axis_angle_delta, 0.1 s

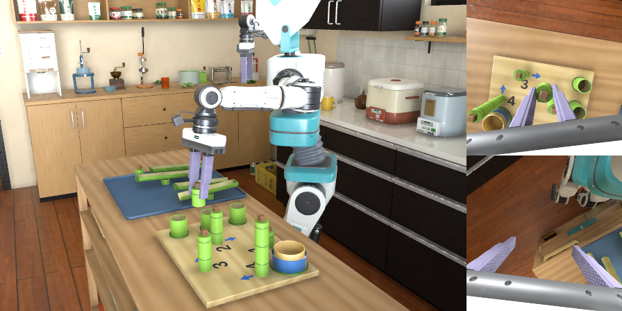R 299 -270 374, 0 0 -100, 0 100 0, 128. L 224 755 201, 9 13 -99, 83 -55 1, 35. Base. Camera -137 1858 656, 22 -93 -29, -97 -23 -1

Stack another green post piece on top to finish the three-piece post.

right position: 0.0 0.0 0.0
left position: -2.1 4.7 -0.6; rotation: 0.12 0.01 0.99 5.8; gripper: 2.7
base: 0.0 0.0 0.0
